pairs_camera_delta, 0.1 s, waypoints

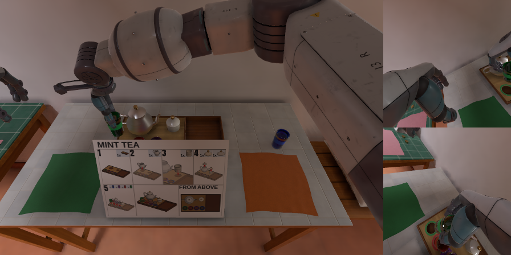R -296 -31 690, 12 80 59, -47 -47 74, 46, tips 22 25 153, 30 90 154, 6 92 154. L -537 -66 565, 0 67 74, 13 74 -66, 70, tips 22 -13 154, 30 -103 154, 6 -103 154. Base. Head 0 49. Camera 724, 0 -66 -75

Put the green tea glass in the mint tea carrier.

R: position x=-15 y=+49 z=+58 rotation rx=+0.0 ry=+1.0 rz=+1.6 grip=-14 thumb thumb_x=+2 thumb_y=+21 thumb_z=-4 index index_x=+0 index_y=-14 index_z=-3 middle middle_x=+0 middle_y=-10 middle_z=-3 | L: position x=+2 y=-1 z=+1 thumb thumb_x=+0 thumb_y=-1 thumb_z=+0 index index_x=+0 index_y=+1 index_z=+0 middle middle_x=+0 middle_y=+0 middle_z=+0 | base forward=+0 left=+0 turn_left=+0.0 | head pan=+0.0 tilt=-0.5
